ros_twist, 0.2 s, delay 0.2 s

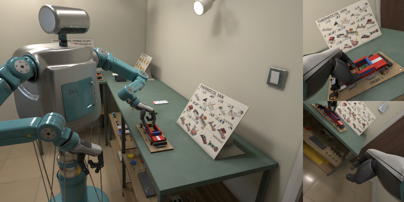R 447 -273 112, 0 0 -100, 69 72 0, 8, tips 16 30 124, 15 63 125, 7 44 75. L 429 203 77, 29 -19 -94, -66 -75 -5, 12, tips 15 -28 124, 15 -66 125, 6 -44 74. Base. Camera 884 -706 600, -41 84 -35, 89 45 4

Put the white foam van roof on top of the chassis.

right_twist: {linear: {x: 0.000, y: 0.000, z: 0.000}, angular: {x: 0.00, y: 0.00, z: 0.00}}
right_gripper: {position: 0.008}
right_thumb: {thumb_x: 0.000, thumb_y: 0.000, thumb_z: 0.000}
right_index: {index_x: 0.000, index_y: 0.000, index_z: 0.000}
right_middle: {middle_x: 0.000, middle_y: 0.000, middle_z: 0.000}
left_twist: {linear: {x: 0.051, y: 0.150, z: 0.019}, angular: {x: 0.01, y: 0.04, z: -0.71}}
left_gripper: {position: 0.047}
left_thumb: {thumb_x: 0.000, thumb_y: 0.042, thumb_z: 0.001}
left_index: {index_x: 0.000, index_y: -0.040, index_z: 0.002}
left_middle: {middle_x: 0.000, middle_y: 0.000, middle_z: 0.000}
cmd_vel: {linear: {x: 0.000, y: 0.000}, angular: {z: 0.00}}
